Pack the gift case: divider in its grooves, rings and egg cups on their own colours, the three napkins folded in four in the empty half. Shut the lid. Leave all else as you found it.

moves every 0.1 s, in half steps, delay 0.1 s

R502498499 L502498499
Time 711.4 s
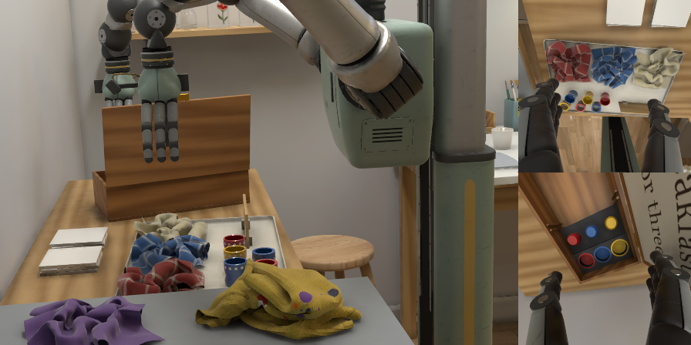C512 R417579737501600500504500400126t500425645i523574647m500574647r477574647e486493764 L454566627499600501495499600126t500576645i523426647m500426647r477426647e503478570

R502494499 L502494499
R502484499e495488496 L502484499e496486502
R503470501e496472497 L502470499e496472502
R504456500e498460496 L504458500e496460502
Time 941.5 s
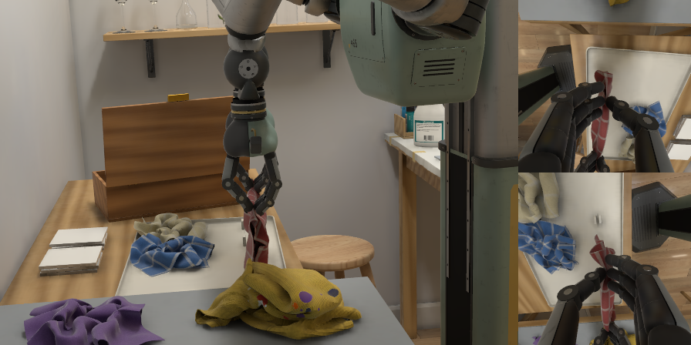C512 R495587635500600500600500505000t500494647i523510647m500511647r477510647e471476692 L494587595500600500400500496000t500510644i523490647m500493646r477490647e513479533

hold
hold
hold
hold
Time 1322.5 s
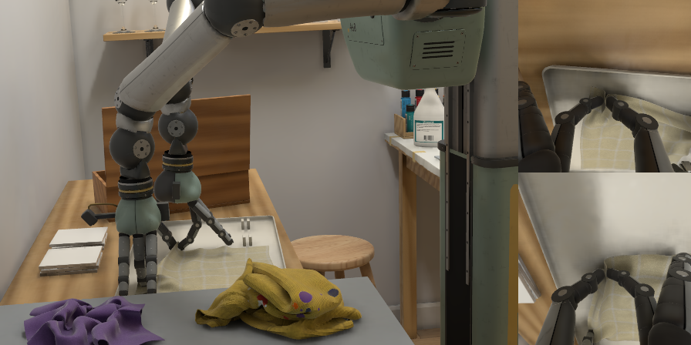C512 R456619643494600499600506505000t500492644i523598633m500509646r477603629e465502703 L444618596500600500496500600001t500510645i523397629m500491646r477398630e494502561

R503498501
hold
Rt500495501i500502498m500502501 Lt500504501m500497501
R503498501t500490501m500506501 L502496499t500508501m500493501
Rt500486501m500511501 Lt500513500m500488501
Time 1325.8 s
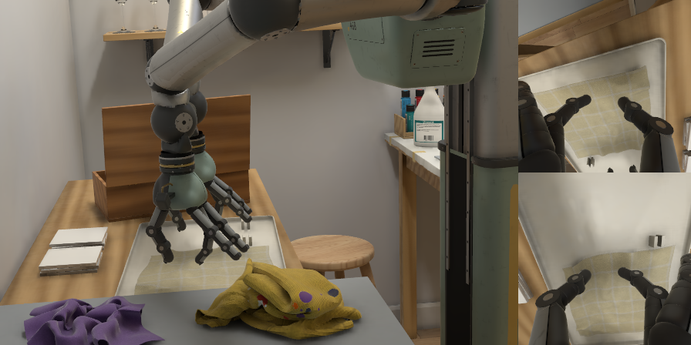C512 R466610645502600507600498500040t500470645i523603629m500528647r477603629e465496701 L463607590500600500403500525040t500529645i523397629m500472647r477398630e505502539

R513506502509500500500 L522508495500464500500
R512504501507500501500 L522508495500466500500
L516504496500478500500
hold
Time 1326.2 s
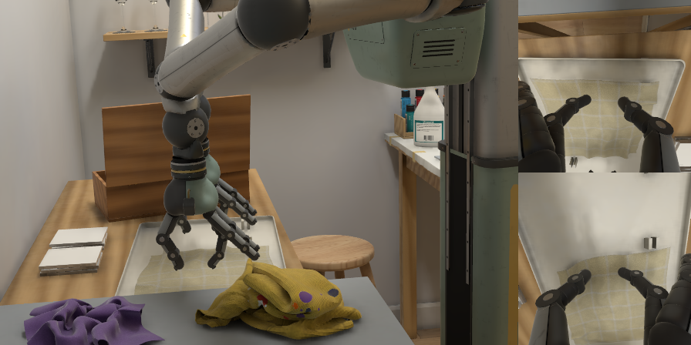C512 R469611645502599513600498500040t500470645i523603629m500528647r477603629e465497696 L468609589500600500400500499040t500529645i523397629m500472647r477398630e507506535

hold
hold
hold
hold
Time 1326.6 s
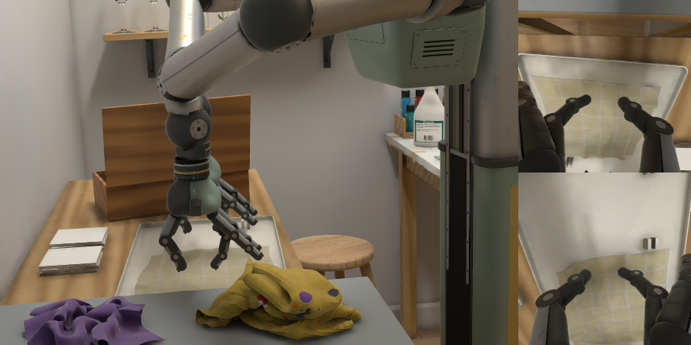C512 R469611645502599514600498500040t500470645i523603629m500528647r477603629e465497696 L469610588500600500400500495040t500529645i523397629m500472647r477398630e508506535

hold
L501498502
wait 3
R505510502502502499500 L507510501
R508522502506502499500 L514520501498502501500
R508526502507502501500 L516524500
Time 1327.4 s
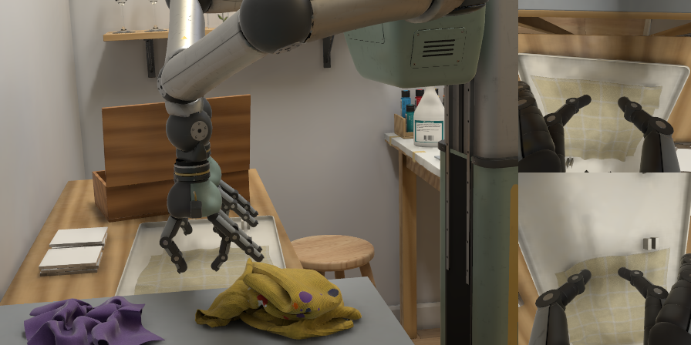C512 R469612645503599515600497499040t500470645i523603629m500528647r477603629e465498695 L469611589500600500400500496040t500529645i523397629m500472647r477398630e508506535

R505524502505502502500 L514522501501502502500
R504522500503502501500 L510520502
R504520500502502499500e502508483 L507520501
R503518501e502508487 L504518500e495510507
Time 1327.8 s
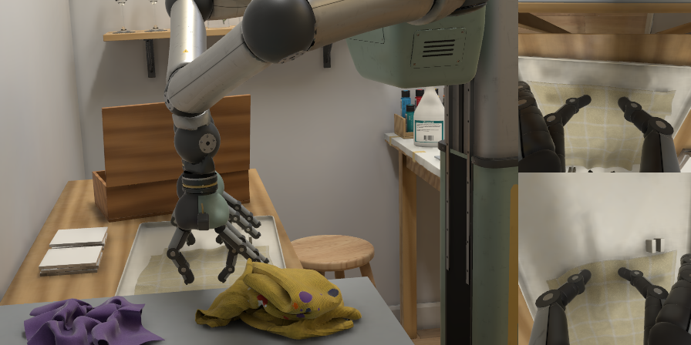C512 R470618645503598518600497497040t500470645i523603629m500528647r477603629e466502691 L472616589499600500400499497040t500529645i523397629m500472647r477398630e508510534

R501514502 L503514501e495504507
L501508502
hold
hold
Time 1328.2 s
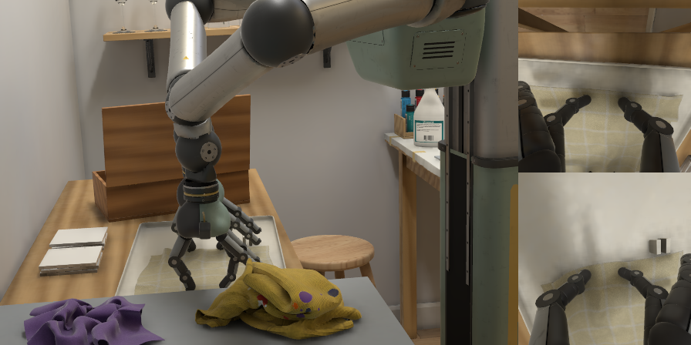C512 R470620645504598519600497497040t500470645i523603629m500528647r477603629e466504689 L472619589499600500400499497040t500529645i523397629m500472647r477398630e508511535

R503500501
hold
R502502499 L501502502
R502504499 L501504502
R502504499 L502504504
hold
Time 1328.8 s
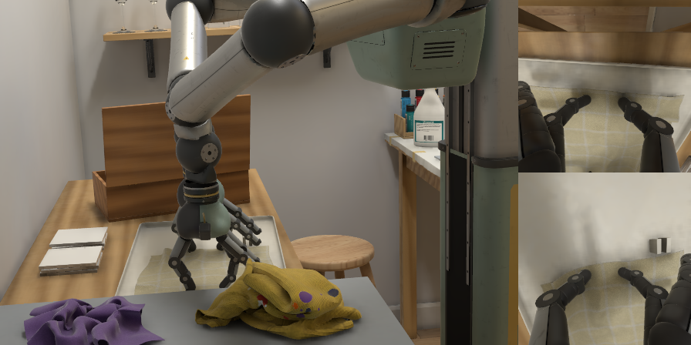C512 R470621645503598519600497497039t500471645i523603629m500528647r477603629e466504689 L472620589499600500400499497040t500529645i523397629m500472647r477398630e508511535

Rt500499500 L501502502
hold
Lt500501500
R503504501
R503506501
Rt500498501
hold
Lt500501500
hold
Lt500491500m500505501
Rt500497501 Lt500492501m500504501
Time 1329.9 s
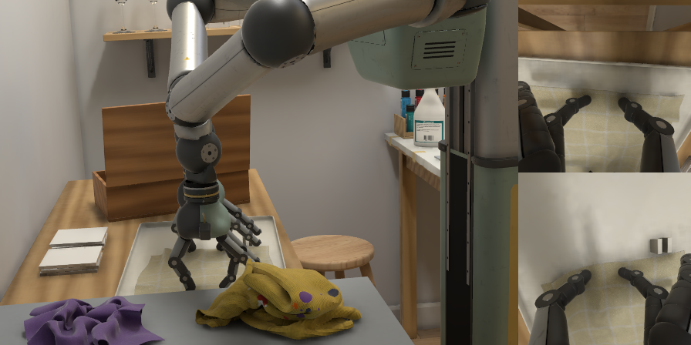C512 R470621645503598519600498497039t500471645i523603629m500528647r477603629e466504689 L472620589499600500400499497039t500529645i523397629m500472646r477398630e508511535

Lt500492501m500504501
Lt500491500m500505500
Lt500490499m500506500
Rm500500499 Lt500490499m500506500
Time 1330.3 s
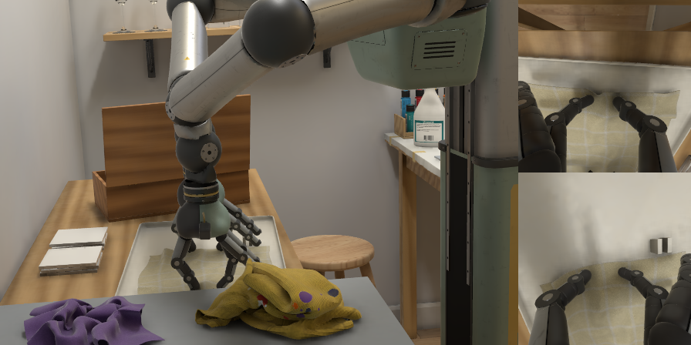C512 R470621645503598519600498497039t500471645i523603629m500528647r477603629e466504689 L472620589499600500400499497025t500520645i523397629m500477647r477398630e508511535

Lt500490499m500506500
Lt500491499m500506500
Rt500496502m500500501 Lt500493499m500506500
Rm500500501 Lm500506499
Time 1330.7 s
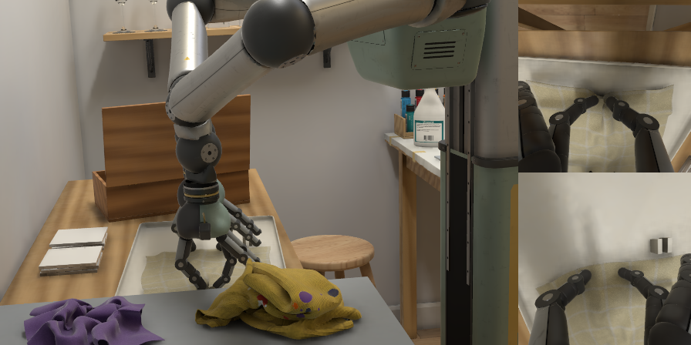C512 R470621645502598519600498497039t500471645i523603629m500528646r477603629e466504689 L472620589499600500400499497007t500509644i523397629m500484646r477398630e508511535

Lm500507499
Lm500507499
Lm500507499
Rt500496501 Lm500506498
hold
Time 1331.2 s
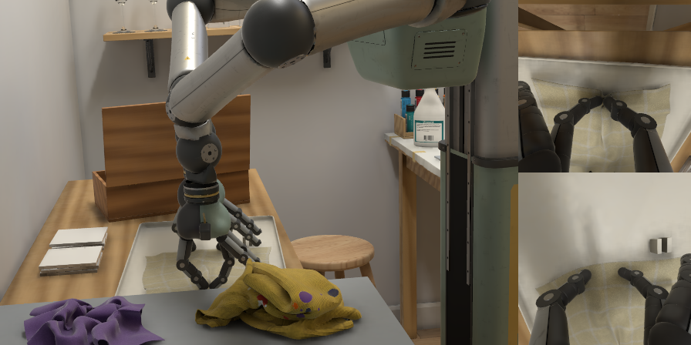C512 R470621645502598519600498497039t500471645i523603629m500528647r477603629e466504689 L472620589499600500400499497000t500507644i523397629m500490646r477398630e508512536

Lm500505498
Rt500501500m500494500
Rt500504500m500495501
Rt500508501m500495501
Rm500495501
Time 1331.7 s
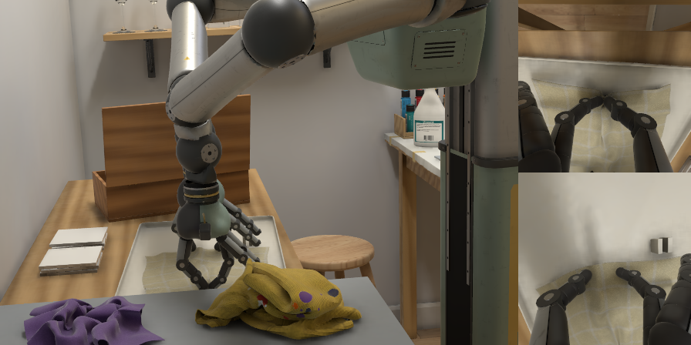C512 R470621645502598519600498497035t500472645i523603629m500524647r477603629e466504689 L472620589499600500400499497000t500507644i523397629m500491646r477398630e508512535

hold
Rm500494500
R507508501m500493499
Rm500492498
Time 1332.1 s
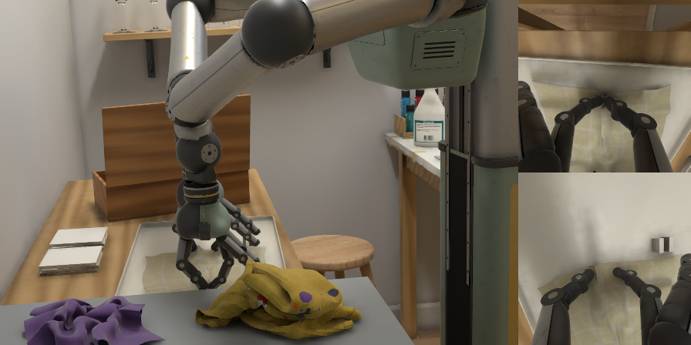C512 R470621645502598518600499497026t500476646i523603629m500519648r477603629e466504689 L472620589499600500400499497000t500507644i523397629m500491646r477398630e508511535

Rm500492498
Rm500493498
Rm500493499
Rm500493499
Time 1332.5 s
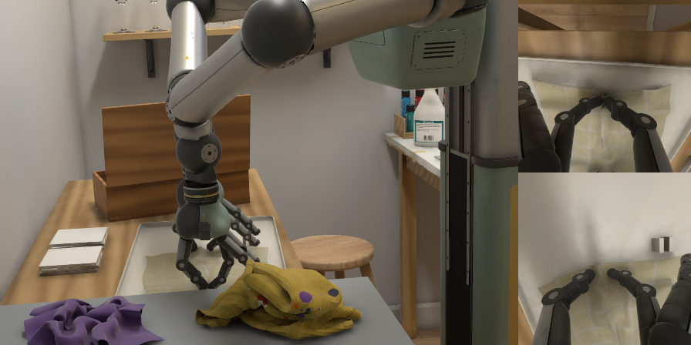C512 R470621645502598518600499497016t500477646i523603629m500510646r477602629e466504689 L472620589499600500400499497000t500507644i523397629m500491646r477398630e508511535

Rt500503500m500495499
hold
hold
R507500501502498499500 L503494501
R507494501501498502500 L503490501
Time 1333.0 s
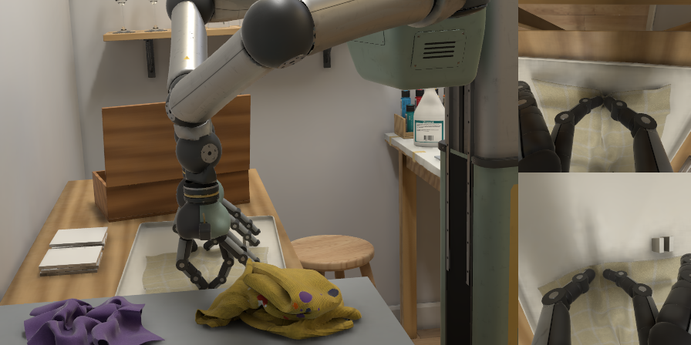C512 R470621645502598518600499497010t500477646i523603629m500505645r477603629e466504689 L472620589499600500400499497000t500507644i523397629m500491646r477398630e508511535

R504494500t500503500
L503494501
hold
hold
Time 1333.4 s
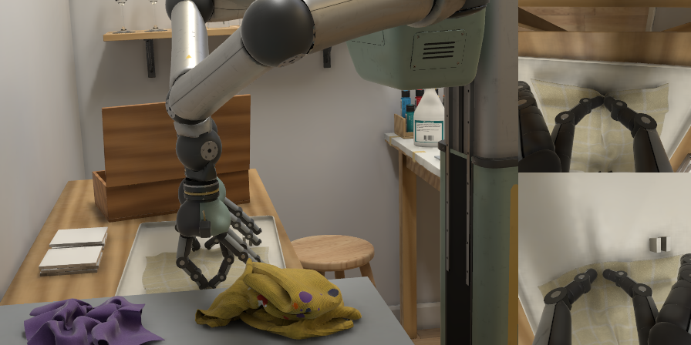C512 R470620645501598519600500498007t500480646i523603629m500505645r477603629e466503689 L472619589499600500400499497000t500508644i523397629m500491646r477398630e508511535

hold
Rt500503499m500511502 Lt500508501m500496501
Rt500499499m500514502 Lt500513501m500491501
Rt500495499m500516502 Lt500518501m500487501
Rt500491499m500514500 Lm500488500
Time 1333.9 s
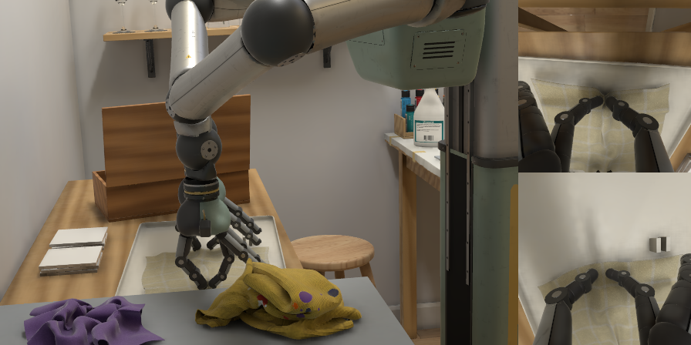C512 R470620645501598519600499498013t500481646i523603629m500512646r477603629e466503689 L472618589499600500400499497006t500512645i523397629m500489646r477398630e508511535

Rt500489500m500512500 Lt500511500m500489500
Rt500492500 Lt500509500m500490500
Rm500505500 Lm500493500
hold
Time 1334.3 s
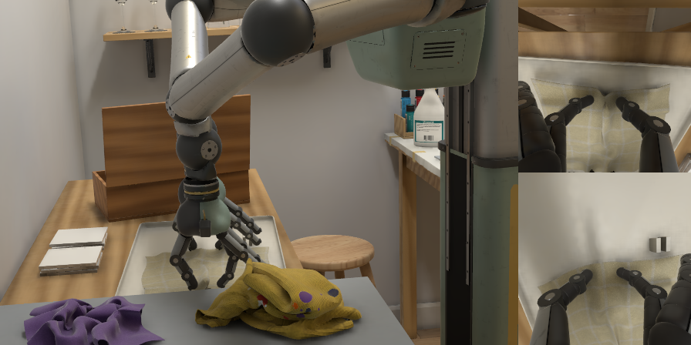C512 R470620645501598519600499498037t500472645i523603629m500527647r477603629e466503689 L472618589499600500400499497034t500527645i523397629m500475647r477398630e508511535

hold
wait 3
R503500501 Lt500495500m500504500r500499499
R502502499 L504498503t500494500m500505500
Lm500505500
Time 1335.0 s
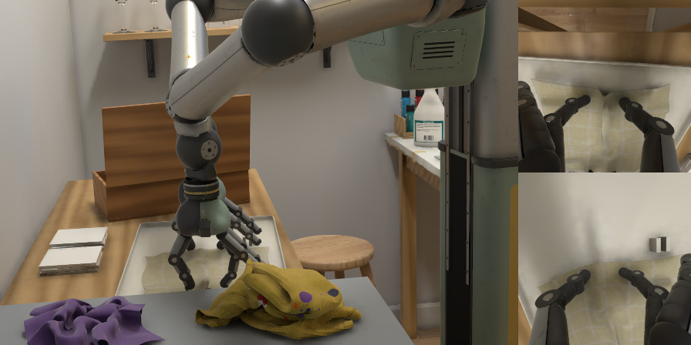C512 R470620645501598519600499498041t500470645i523603629m500529647r477603629e466503688 L472618589499600500400499497041t500530645i523397629m500471647r477399630e508511535

L503500501t500496499m500504499
Lt500492498i500502502m500512497r500501500
Lt500498499i500500499m500502499r500498498
Lt500501500m500499501r500497497
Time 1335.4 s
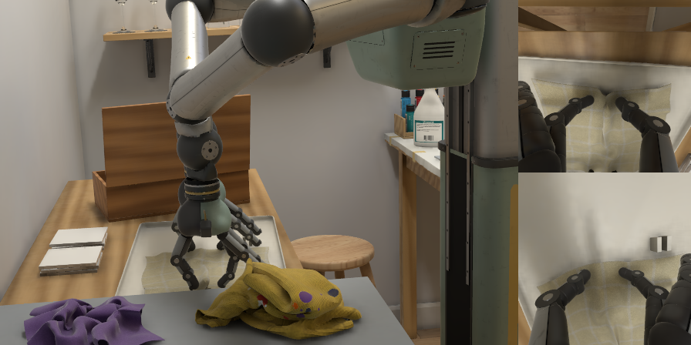C512 R470620644501598519600499498041t500470645i523603629m500529647r477603629e466504688 L472619589499600500400499497028t500524645i523398629m500478646r477400631e508511535

Lr500497498
Lt500502501i500496496r500497498
L503500501i500496496r500497497
L503504501i500496496
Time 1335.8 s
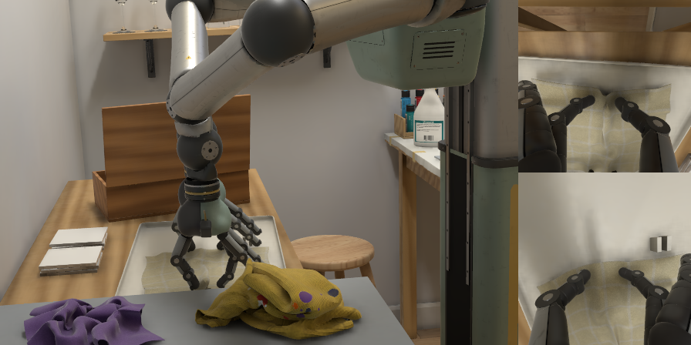C512 R470620644501598519600499498041t500470645i523603629m500529647r477603629e466504688 L472619589499600500400499497029t500524645i523401632m500478647r477399631e508511535

L503508501r500498498
L501506502r500497497
L501504502
Li500496496
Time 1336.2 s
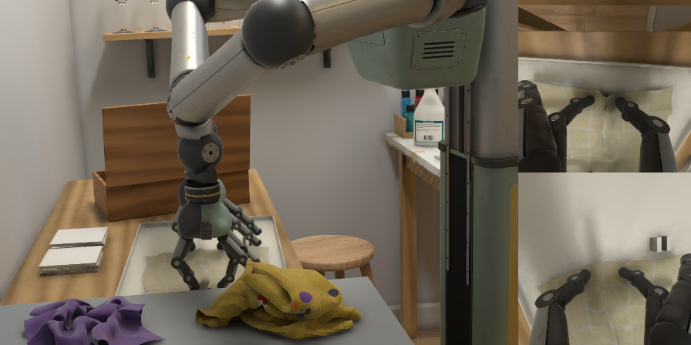C512 R470620644501598519600499498041t500470645i523603629m500529647r477603629e466504688 L472620589499600500400499497029t500524645i523401633m500478647r477400631e508511535

Lm500499500
Lt500501500r500497498
Lt500492500i500498498m500504501r500496497
hold
Lt500492500m500505500
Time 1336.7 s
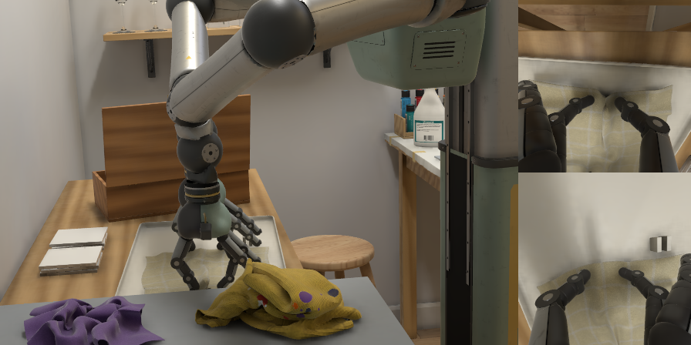C512 R470620644501598519600499498041t500470645i523603629m500529647r477602629e466504688 L472620589499600500400499497028t500523645i523402633m500477646r477398630e508512535

Lt500491500m500506500
R501498502 Lt500491499m500506500
Lt500490499m500506500
Lm500506499
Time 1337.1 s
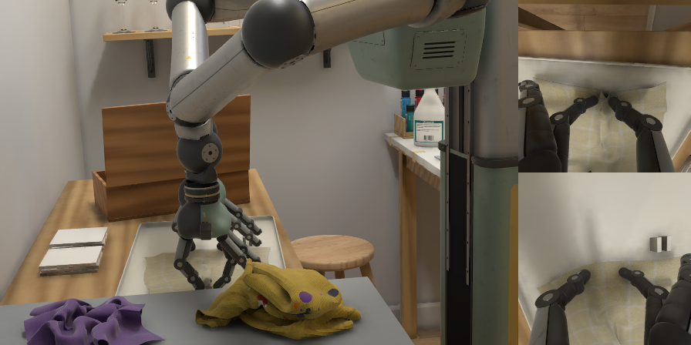C512 R470620645501598519600499498041t500470645i523603629m500529647r477603629e466504688 L472620589499600500400499497011t500513645i523403634m500484646r477398630e508512535

Lm500506499
Lm500506499
Lm500506499
Lm500507498
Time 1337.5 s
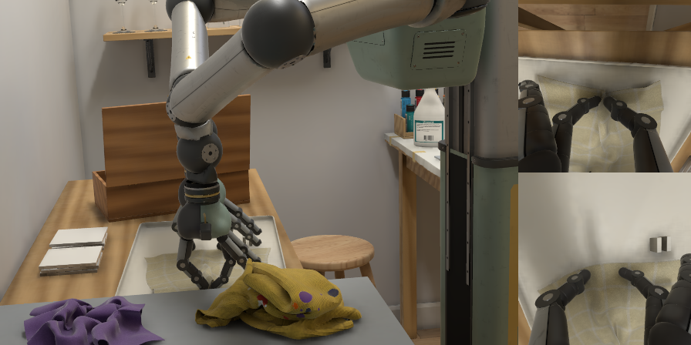C512 R470620645501598519600499498041t500470645i523603629m500529647r477603629e466504688 L472620589499600500400499497001t500508644i523403634m500489646r477398630e508512535

Lm500507498
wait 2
R503502501
R503506501
R501508502
R500508500
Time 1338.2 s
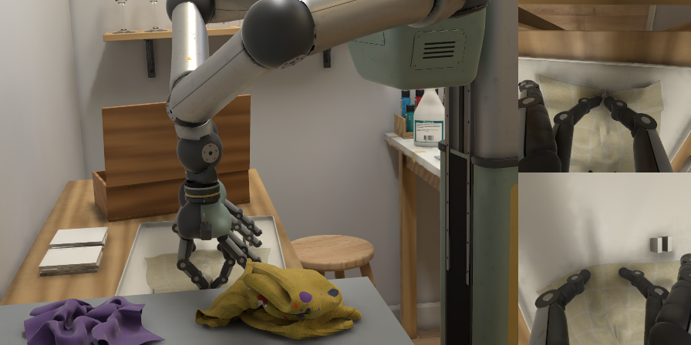C512 R470621645501598519600500498041t500470645i523603629m500529646r477603629e466504688 L472620589499600500400499497001t500508644i523403634m500489646r477398630e508512535

hold
Rt500499500 Lt500498499
Rm500500501
hold
Rt500509500m500495501
Rt500507502m500496502
Rt500506502
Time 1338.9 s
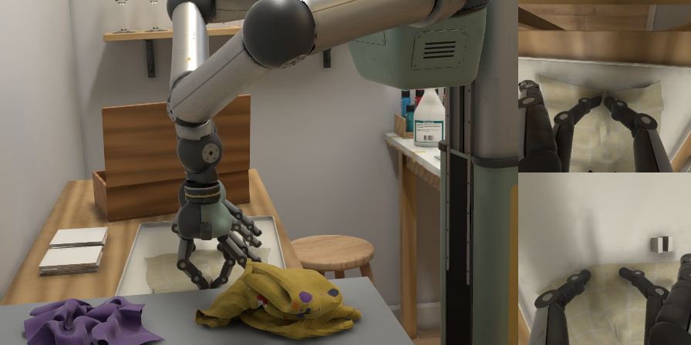C512 R470621645501598519600500498041t500471645i523603629m500529646r477603629e466504688 L472620589499600500400499497001t500508644i523403634m500489646r477398630e508512535

Rt500502502m500500501
Rt500500501m500501501
Rt500499501m500502501
Rt500498501
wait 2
